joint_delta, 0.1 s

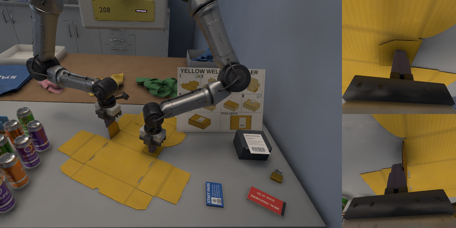R joints -13 24 -54 120 3 -94 91, 154 -90 68, 0 -1 -100, 55 84 -1, 0. L joints 34 29 -97 102 33 -72 53, 270 89 20, 0 0 -100, 54 84 0, 0. Torso joints 543. Base. Camera 907 41 664, -80 14 -59, 14 99 6

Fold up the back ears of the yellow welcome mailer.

R525456495450495502493500 L497496498488497507499500 B500500500
